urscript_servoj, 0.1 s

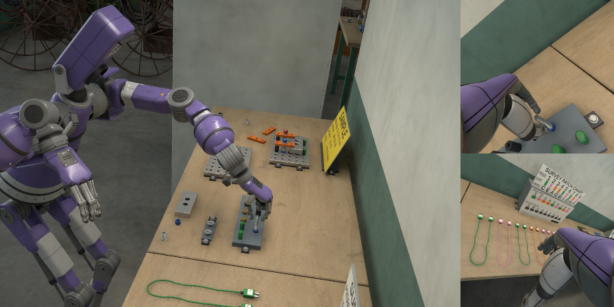R joints 139 93 -71 124 -97 102 -132, 375 -406 318, 0 0 -100, 92 -38 0, 96, tips 15 -12 123, 21 106 124, 4 106 125, -13 107 122. L joints 122 3 -117 49 77 -54 67, 714 26 80, 0 0 -100, -99 -17 0, 11, tips 15 -29 125, 16 -65 126, 7 -44 74, -10 -40 66. Torso joints 425. Base. Camera 939 -1139 954, -24 84 -48, 95 31 7
servoj([2.4299, 1.6158, -1.2452, 2.1593, -1.6995, 1.7759, -2.3014]) # right
rq_move(0) # right
set_thumb([0.015, -0.012, 0.123]) # right
set_index([0.021, 0.106, 0.124]) # right
set_middle([0.004, 0.106, 0.125]) # right
set_ring([-0.013, 0.107, 0.122]) # right
servoj([2.1270, 0.0606, -2.0440, 0.8526, 1.3472, -0.9422, 1.1648]) # left
rq_move(226) # left
set_thumb([0.015, -0.029, 0.125]) # left
set_index([0.016, -0.065, 0.126]) # left
set_middle([0.007, -0.044, 0.074]) # left
set_ring([-0.010, -0.040, 0.066]) # left
set_torso([0.425])
set_base([0.000, 0.000, 0.0000])

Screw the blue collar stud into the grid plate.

rq_move(249) # left
set_thumb([0.015, -0.034, 0.125]) # left
set_index([0.016, -0.060, 0.126]) # left
set_middle([0.007, -0.044, 0.073]) # left
set_base([0.000, 0.000, 0.0001])
